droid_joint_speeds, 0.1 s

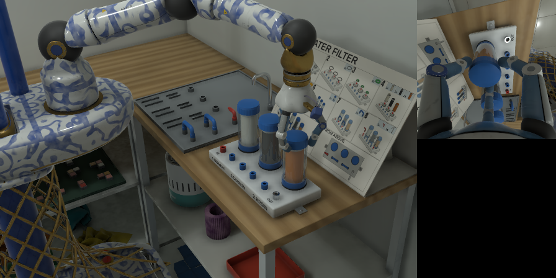R joints 24 71 -65 56 60 81 144, 465 -461 158, 0 0 -100, -79 61 0, 57, tips 0 -38 147, 30 15 146, -28 25 146. Torso joints 585. Base. Camera -135 -1278 782, 36 77 -52, 89 -45 -6

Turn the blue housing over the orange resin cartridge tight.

[-0.01, 0.00, -0.25, -0.13, 0.15, 0.25, 0.01, 0.57, 0.000, -0.022, 0.001, 0.028, 0.015, 0.001, -0.026, 0.009, 0.001, -0.003, 0.000, 0.000, 0.00]
